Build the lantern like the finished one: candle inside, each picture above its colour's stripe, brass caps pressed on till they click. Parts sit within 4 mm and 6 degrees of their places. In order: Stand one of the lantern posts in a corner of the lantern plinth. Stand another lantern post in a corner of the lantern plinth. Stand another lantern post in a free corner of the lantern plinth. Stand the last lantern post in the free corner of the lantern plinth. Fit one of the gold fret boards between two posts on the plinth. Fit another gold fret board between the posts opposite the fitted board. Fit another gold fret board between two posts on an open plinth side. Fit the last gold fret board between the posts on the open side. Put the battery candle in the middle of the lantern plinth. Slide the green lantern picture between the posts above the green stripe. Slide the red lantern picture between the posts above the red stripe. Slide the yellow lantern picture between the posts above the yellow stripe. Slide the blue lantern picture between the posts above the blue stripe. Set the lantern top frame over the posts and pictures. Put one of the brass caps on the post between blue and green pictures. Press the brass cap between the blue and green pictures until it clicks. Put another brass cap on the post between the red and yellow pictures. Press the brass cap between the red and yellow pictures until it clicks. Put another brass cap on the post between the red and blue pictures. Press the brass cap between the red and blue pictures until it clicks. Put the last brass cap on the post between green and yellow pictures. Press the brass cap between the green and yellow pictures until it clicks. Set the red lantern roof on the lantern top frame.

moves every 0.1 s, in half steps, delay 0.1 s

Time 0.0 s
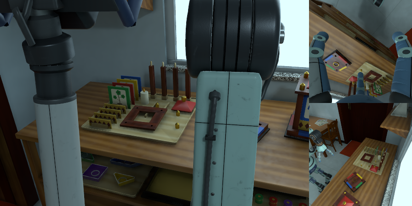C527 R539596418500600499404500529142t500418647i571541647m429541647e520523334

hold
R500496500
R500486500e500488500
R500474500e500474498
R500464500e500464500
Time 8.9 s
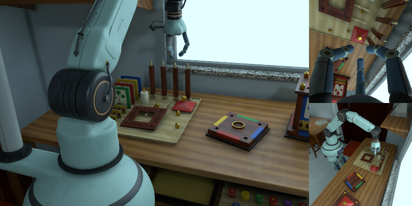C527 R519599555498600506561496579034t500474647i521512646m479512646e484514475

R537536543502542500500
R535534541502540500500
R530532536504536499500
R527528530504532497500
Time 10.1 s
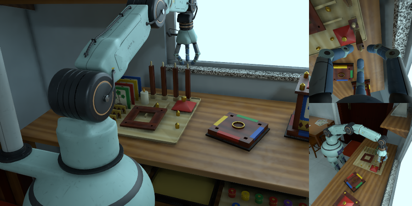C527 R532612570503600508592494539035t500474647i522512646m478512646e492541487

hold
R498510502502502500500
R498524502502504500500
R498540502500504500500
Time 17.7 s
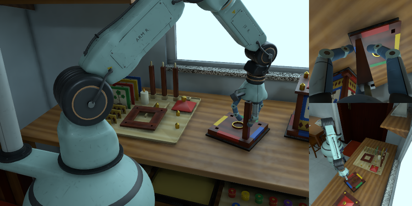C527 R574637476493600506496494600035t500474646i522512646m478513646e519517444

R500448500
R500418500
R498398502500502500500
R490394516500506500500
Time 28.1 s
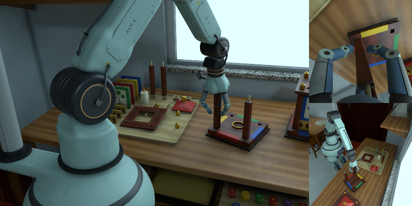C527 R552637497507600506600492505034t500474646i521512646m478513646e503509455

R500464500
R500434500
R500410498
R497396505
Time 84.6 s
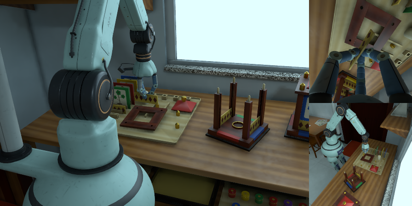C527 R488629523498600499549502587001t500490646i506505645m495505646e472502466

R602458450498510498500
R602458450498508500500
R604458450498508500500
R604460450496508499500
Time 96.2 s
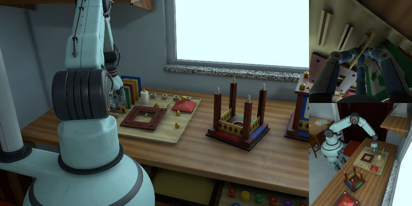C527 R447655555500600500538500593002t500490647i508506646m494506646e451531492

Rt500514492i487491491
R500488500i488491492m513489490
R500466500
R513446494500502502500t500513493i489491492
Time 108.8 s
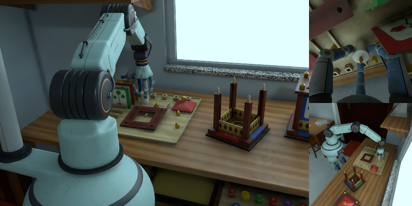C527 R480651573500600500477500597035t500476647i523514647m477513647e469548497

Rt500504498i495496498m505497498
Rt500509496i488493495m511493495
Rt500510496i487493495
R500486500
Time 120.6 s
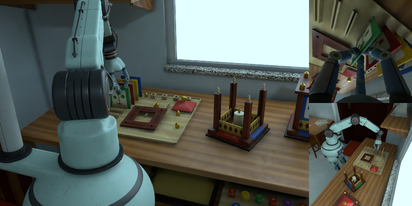C527 R454639565516599493539500592008t500489648i511506647m490506647e450534493

R500500500m506496499
Rt500507497i494496497m505496497
Rt500513495i488493494m510493493
Rt500517492i483490490m515490488
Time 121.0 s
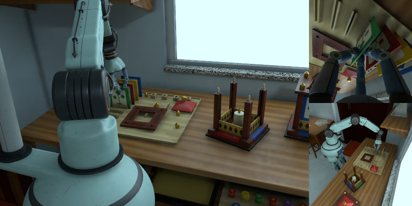C527 R454639565516599493539500592003t500489647i508506647m493505648e450534493

R500488500i484489489m516488487
R500466500i486489490m515488488
R515450494m514489489
R542446482500502500500
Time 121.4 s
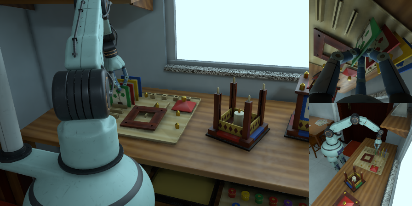C527 R454636565516599493539500592001t500491647i506505646m495505646e450533493

R572452467500506500500
R593458458500508500500
R602460452504508497500
R604460450513508492500t500515491m513489490
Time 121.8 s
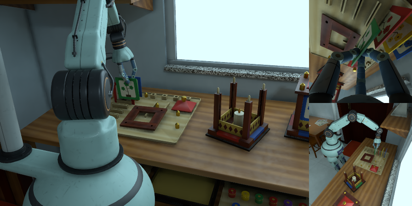C527 R471624558515599494542499591001t500491647i506505646m495505646e460518484

R600462452509508495500
R602462454492508503500
R605462456483508507500
R605462456488508504500
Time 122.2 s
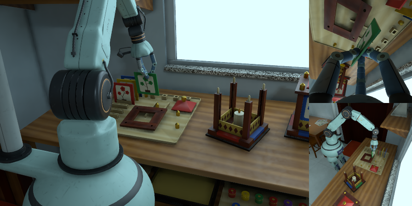C527 R490617549517599495547496588001t500491647i506505646m495505646e467511478

R602462454496508501500
R602462452498508500500
R602462452498508500500
R602460454498508498500
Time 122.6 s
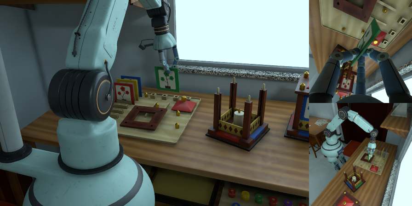C527 R513609539513599490552502585001t500491647i506505646m495505646e477508472

R601462456500508498500m512488490
R600462454500508500500
R602462454498508500500
R602462454498508498500t500515492i485490490m515490489
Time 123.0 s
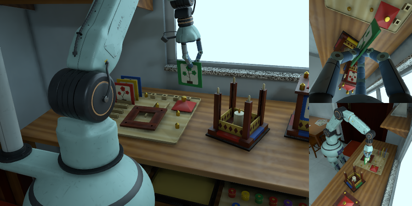C527 R535600529512599489557502582001t500491647i506505646m494505646e486507466

R602462454498508498500
R602460452498508500500
R602462454498506500500
R601464456498506500500
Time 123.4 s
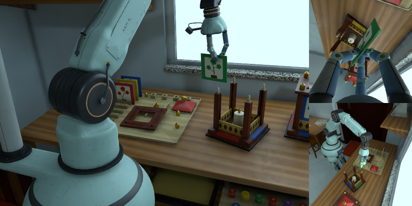C527 R560591518511598486563504578001t500491647i506505646m494505646e499511461

R597470457498508498500
R591478460500508498500
R570494467
R545514479500504500500
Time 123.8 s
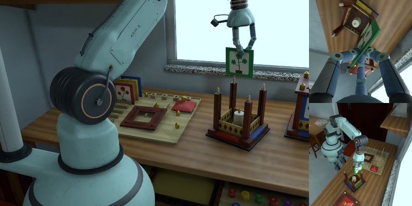C527 R581585509510598485567504574001t500491647i506505646m494505646e510519460

R523520490
hold
R500502500
R500500500
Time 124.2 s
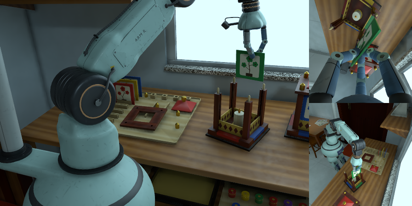C527 R585588507510598485568504574001t500491647i506505646m494505646e512521460

hold
R502502502498500502500
R507504503499500506500
R506512501501500508500
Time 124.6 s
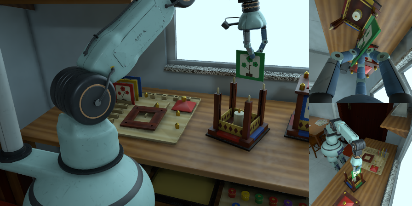C527 R585588507509598485568505574001t500491647i506505646m494505646e513522460

R504522499
R500524500
R498526500
R500520500
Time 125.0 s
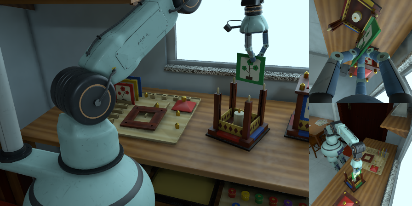C527 R586592507506599485567507574001t500491647i506505646m494505646e515526461

R500514500
R500510500
R500508500
R500506500
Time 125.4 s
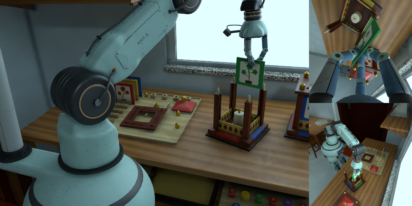C527 R586596507506599485567507574001t500491647i506505646m494505646e515526461

hold
hold
hold
R500528500
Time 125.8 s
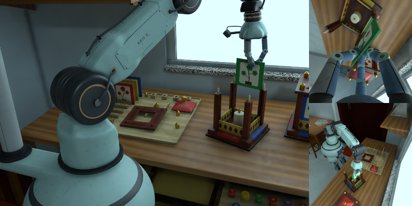C527 R586596507506599485567507574001t500491647i506505646m494505646e515526461

R500556500
R500574500
R500574502
R500574500
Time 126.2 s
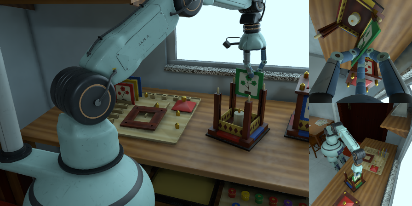C527 R586609507506599485567507574001t500491647i506505646m494505646e516528462

R500570500
R500552500
R500534500
R500514500
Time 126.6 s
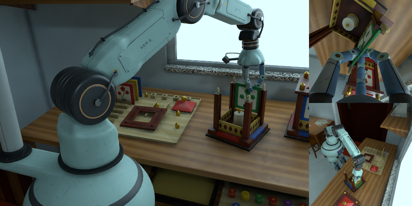C527 R586622507506599485567507574001t500491647i506505646m494505646e518533463

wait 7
Rt500511495i490493493m510492493
Rt500503498i497498498m503498498
Rt500499500i501501500m499501500
Rt500497500i503502500m497502500
Rt500495500i505502500m495502500
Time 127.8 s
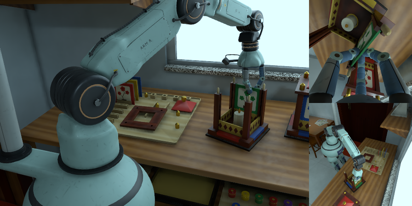C527 R586623507506599485567507574005t500488647i507507646m493507647e518534464

Rt500488499i510504500m489505500
Rt500490499i510504501m490504500
Rt500494499
Rt500499500
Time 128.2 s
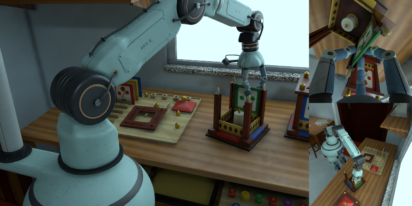C527 R586623507506599485567507574024t500478647i516510646m484510646e518534464

hold
Ri501500500m499500500
hold
R500494500
R500472500
R496448503
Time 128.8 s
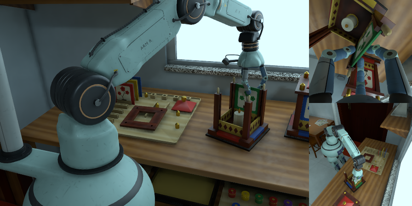C527 R586622507506599485567507574027t500478647i519511647m481511646e518533463

R479430509498498498500
R459428522498496498500
R429454539497494496500
R407486551497492494500
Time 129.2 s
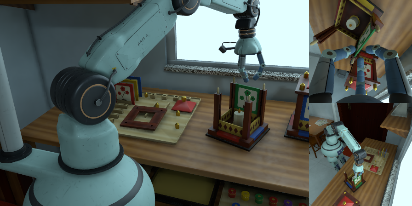C527 R580608511508599485566506575027t500478647i519511647m481511646e510523464

R397506556497490494500
R396516558497490496500
R398520558499490496500
R396520560499490496500
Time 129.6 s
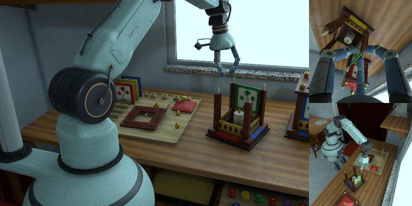C527 R560609521513598483561506579027t500478647i519511647m481511646e501518468

R396518558497490496500
R396520560497490494500
R400520560499490494500
R398520560499490496500
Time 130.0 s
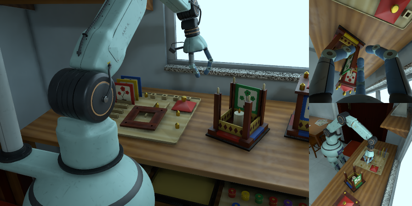C527 R538613534518597483555504583027t500478647i519511647m481511646e489516474

R400518560499490496500
R398518562499490496500
R396518562499490494500
R398518562499490494500
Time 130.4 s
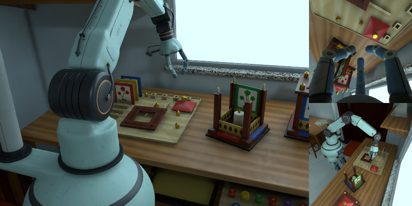C527 R516617547523596484549503587027t500478647i519511647m481511646e477520481

R398518564501490494500
R398520562503490493500
R406520559501492496500
R421520551500492498500
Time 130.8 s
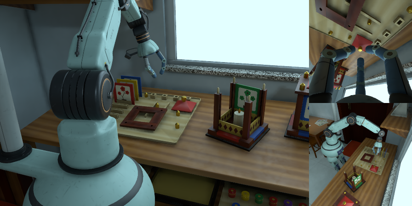C527 R493621560529595486542500591027t500478647i519511647m481511646e465527489

R443524537498494498500
R465524522
R485514510500498500500
R496504503
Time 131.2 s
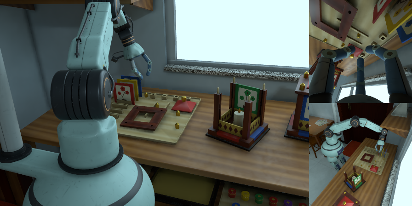C527 R480626568532594486539501592027t500478647i519511647m481511646e458538495

hold
hold
B500501500
B500505500
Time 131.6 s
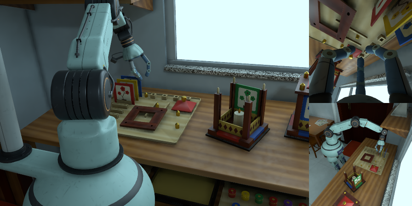C527 R480626569532594486538501592027t500478647i519511647m481511646e457538495

B499513500
B498521500
B498526500
B498530500
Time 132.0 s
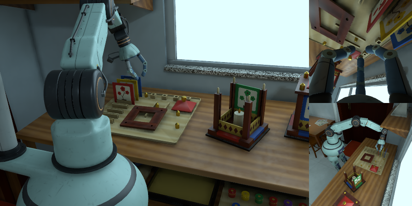C527 R474626571531594486538501592027t500478647i519511647m481511646e453538497

B498530500
B498528500
B498523500
B498517500
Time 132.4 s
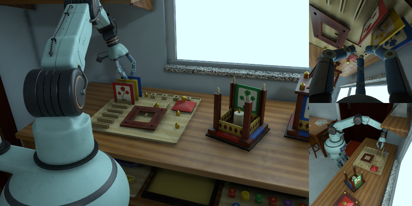C527 R461626575532594486538501592027t500478647i519511647m481511646e440538500

B499509500
hold
hold
hold
